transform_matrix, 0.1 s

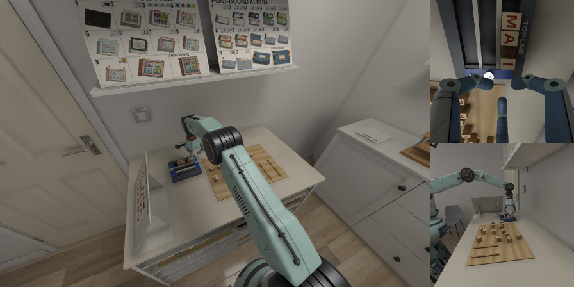R 687 50 72, 5 -2 -100, 89 -46 5, 33, tips 0 -24 132, 21 12 133, -21 13 133. Base. Camera 47 177 722, 70 -29 -65, -39 -92 0
matrix: 0.457 0.888 0.048 0.687 0.890 -0.456 -0.022 0.050 0.002 0.053 -0.999 0.072; gripper: 0.033; thumb: 0.000 -0.024 0.132; index: 0.021 0.012 0.133; middle: -0.021 0.013 0.133
base: 0.000 0.000 0.000

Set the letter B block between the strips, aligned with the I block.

matrix: 0.425 0.904 0.041 0.680 0.905 -0.425 -0.017 -0.015 0.002 0.045 -0.999 0.072; index: 0.020 0.012 0.133; middle: -0.021 0.012 0.133
